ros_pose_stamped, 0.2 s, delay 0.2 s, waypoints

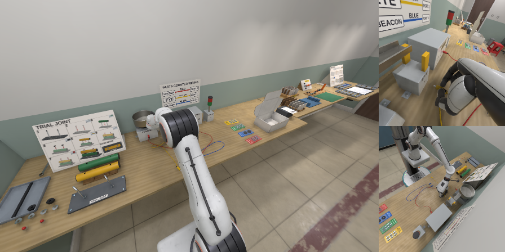R 771 -97 39, 35 0 -94, 0 -100 0, 0, tips 25 52 155, 26 80 156, 9 64 89, -14 62 79, -31 59 72. Base. Camera 20 118 707, 71 -35 -60, -44 -90 0
pose: {position: {x: 0.7706, y: -0.0965, z: 0.0387}, orientation: {x: -0.984, y: 0.001, z: -0.178, w: 0.000}}
gripper: {position: 0.0000}
thumb: {thumb_x: 0.0247, thumb_y: 0.0517, thumb_z: 0.1545}
index: {index_x: 0.0262, index_y: 0.0797, index_z: 0.1560}
middle: {middle_x: 0.0092, middle_y: 0.0641, middle_z: 0.0887}
ring: {ring_x: -0.0143, ring_y: 0.0615, ring_z: 0.0794}
little: {little_x: -0.0315, little_y: 0.0591, little_z: 0.0719}
base: {forward: 0.0000, left: 0.0000, turn_left: 0.000}

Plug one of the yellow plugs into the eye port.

pose: {position: {x: 0.7862, y: -0.0974, z: 0.0384}, orientation: {x: -0.984, y: 0.000, z: -0.180, w: 0.000}}
thumb: {thumb_x: 0.0241, thumb_y: 0.0560, thumb_z: 0.1524}
index: {index_x: 0.0269, index_y: 0.0748, index_z: 0.1530}
middle: {middle_x: 0.0092, middle_y: 0.0624, middle_z: 0.0904}
ring: {ring_x: -0.0145, ring_y: 0.0619, ring_z: 0.0792}
little: {little_x: -0.0302, little_y: 0.0589, little_z: 0.0731}
base: {forward: -0.0002, left: -0.0002, turn_left: 0.000}
